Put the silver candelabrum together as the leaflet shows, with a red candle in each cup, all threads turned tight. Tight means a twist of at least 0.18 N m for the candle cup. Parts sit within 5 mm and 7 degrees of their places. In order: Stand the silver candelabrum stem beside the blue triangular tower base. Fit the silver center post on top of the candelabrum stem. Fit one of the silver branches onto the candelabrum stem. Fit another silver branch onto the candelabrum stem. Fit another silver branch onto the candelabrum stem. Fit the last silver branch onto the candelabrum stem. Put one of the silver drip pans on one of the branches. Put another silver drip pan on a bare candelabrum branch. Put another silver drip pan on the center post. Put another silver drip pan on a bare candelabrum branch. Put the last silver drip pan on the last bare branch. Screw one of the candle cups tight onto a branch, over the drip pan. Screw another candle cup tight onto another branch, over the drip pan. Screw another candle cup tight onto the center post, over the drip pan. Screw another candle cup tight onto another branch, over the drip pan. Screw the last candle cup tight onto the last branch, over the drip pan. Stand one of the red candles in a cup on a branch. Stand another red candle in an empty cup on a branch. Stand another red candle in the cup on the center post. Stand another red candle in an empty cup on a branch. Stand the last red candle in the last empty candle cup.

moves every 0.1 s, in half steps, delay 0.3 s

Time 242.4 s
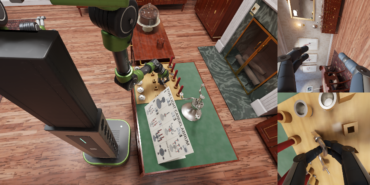C557 R555741433519598496402519503000t500498642i512506644m488507644e481656370 L342645472477518596504598482080t500549646i512452647m488452647e372654345

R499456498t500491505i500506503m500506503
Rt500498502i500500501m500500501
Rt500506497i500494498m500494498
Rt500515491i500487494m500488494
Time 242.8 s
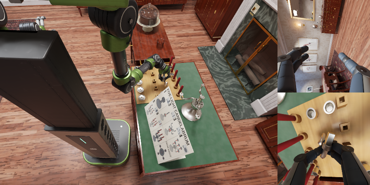C557 R554731432519598496402519503000t500498642i512506644m488506644e479656367 L342646472477518596504598482080t500549646i512452647m488452647e372654345

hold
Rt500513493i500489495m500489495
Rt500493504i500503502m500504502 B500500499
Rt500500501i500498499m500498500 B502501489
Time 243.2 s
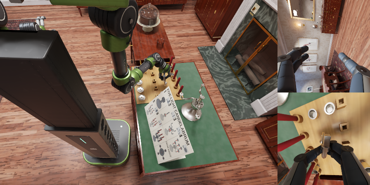C557 R554730432519598496402519502000t500499641i512505644m488505644e479656367 L342646472477518596504598482080t500549646i512452647m488452647e372654345

Rt500509495i500491496m500492496 B506502474
Rt500514492i500488494m500488495 B508502464
Rm500489495 B507502467
Rt500512493i500488494m500489495 B504501480
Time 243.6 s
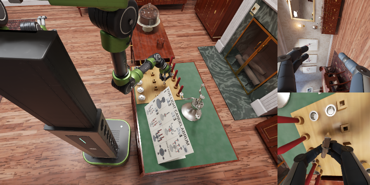C557 R557729428519598495402519506000t500498642i512505645m488505644e479656366 L347645476481518596503598483080t500549646i512452647m488452647e372654348

hold
Ri500489495
hold
hold
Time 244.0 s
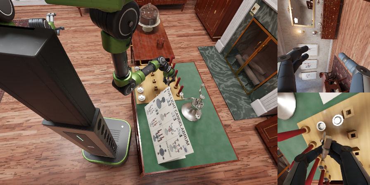C557 R562730422519598494403519513000t500499641i512504644m488504644e480656364 L355646484487518597502598482080t500549646i512452647m488452647e372654354

Ri500489495
R501498502
hold
hold
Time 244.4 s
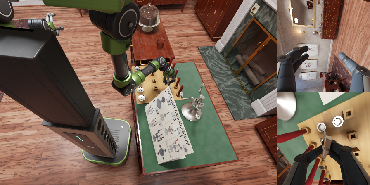C557 R562729421519598494403519513000t500499641i512504644m488504644e480656364 L355645482487518598502598482080t500549646i512452647m488452647e372654353

hold
R496488501
R493478507501500502500
R491472518501500509500
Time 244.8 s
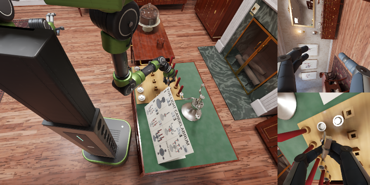C557 R562729422519598494403519513000t500499642i512503644m488504644e480656364 L355646483487518597502598482080t500549646i512452647m488452647e372654353

R491470526502498518500
R491476530505498526500
R494484531507498532500
R496492529506500534500
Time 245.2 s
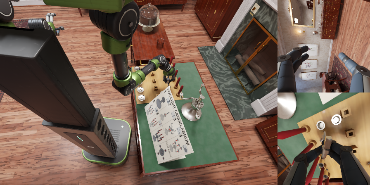C557 R561726424515599494402515513000t500499642i512503644m488504644e480656365 L355645483487518597502598482080t500549646i512452647m488452647e372654353

R500494529506500534500
R503494529506500534500
R506496530506498534500
R510498529508498533500
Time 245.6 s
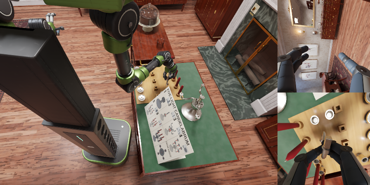C557 R560724429497600498401497512000t500499641i512503644m488504644e486656370 L355646483487518597502598482080t500549646i512452647m488452647e372654354

R512500528507500532500
R514500529505500533500
R516502528506500534500
R519502528506500534500
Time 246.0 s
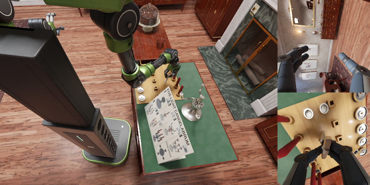C557 R560724435477597501403477511000t500499641i512503644m488503644e494654377 L355645483487518598502598482080t500549646i512452647m488452647e372654353

R521504527506500534500
R521506524506500530500
R518508519506500523500
R511506512504500514500
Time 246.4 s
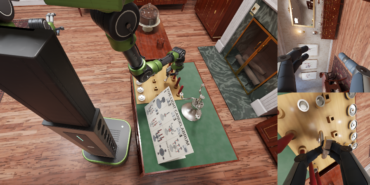C557 R563725440459591504410458510000t500499641i512503644m488503644e505649385 L355645483487518598502598482080t500549646i512452647m488452647e372654353

R503502505502500506500
hold
hold
hold
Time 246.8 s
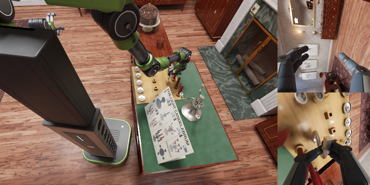C557 R565727443449586506415449509000t500499641i512503644m488503644e513645390 L355645483487518598502598482080t500549646i512452647m488452647e372654353

hold
R504502499501496497500
R510506501501492497500
R514510500
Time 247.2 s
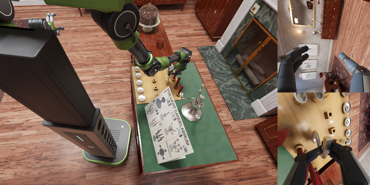C557 R565727443449586506415449509000t500499641i512503644m488503644e513645390 L355645483487518598502598482080t500549646i512452647m488452647e372654353

R513512498501494497500
R502510489499494496500
R492508477500488493500
R481506467499484488500
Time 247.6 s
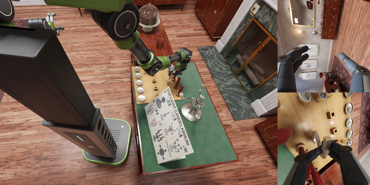C557 R567729443450586504414450506000t500499641i512503644m488503644e515644391 L355645483487518597502598482080t500549646i512452647m488452647e372654353

R474508462500482486500
R472510458499480484500
R471516457501478483500t500510495i500491496m500492496
R472520458502476482500t500504499i500496499m500496499
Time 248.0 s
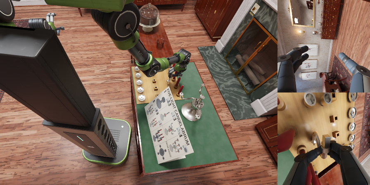C557 R566730439454589500411454499000t500499641i512503644m488503644e510647387 L355645483487518597502598482080t500549646i512452647m488452647e372654353

R473524460502476482500t500502500i500498499m500498500
R477526462503476479500
R479528466504476478500t500504499i500496499m500496499
R479532468504476478500
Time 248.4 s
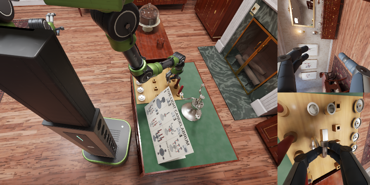C557 R561734432464593495408464487000t500498643i512504645m488504645e500652380 L355645483487518597502598482080t500549646i512452647m488452647e372654353

R480534470506478479500i500495498
R481538472507478478500t500505498i500494498m500495498
R483540475509478477500
R486542478509478477500
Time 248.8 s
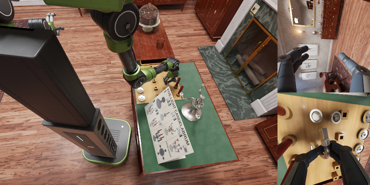C557 R559739426476597493407475474000t500498643i512504646m488505646e492655373 L355645483487518597502598482080t500549646i512452647m488452647e372654353

R489540483508480480500
R493536486508482480500
R492532488508484483500t500506497i500493497m500494497
R494528492507486486500t500508496i500492496m500492497
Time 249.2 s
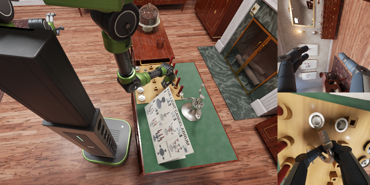C557 R557746423489599496408488461000t500498643i512504646m488504646e485656368 L355646483487518597502598482080t500549646i512452647m488452647e372654354

R496524493507488488500
R498514497504492492500t500501498i500498498m500498498
R498508497t500488501i500510500m500510500
Rt500481502i500516501m500516501
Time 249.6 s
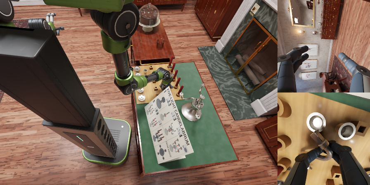C557 R556751422498600499412498453000t500499643i512503646m488504646e482656365 L355645483487518597502598482080t500549646i512452647m488452647e372654354

Rt500478503i500517502m500517502
Rt500482502i500512501
Rt500491501
Rt500499500
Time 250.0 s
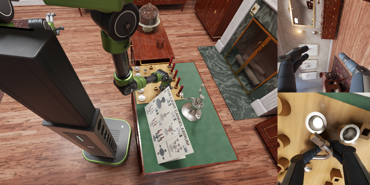C557 R556752422500600500412500452018t500482645i512517646m488517646e481656365 L355645483487518598502598482080t500549646i512452647m488452647e372654354

Rt500503500
hold
hold
hold
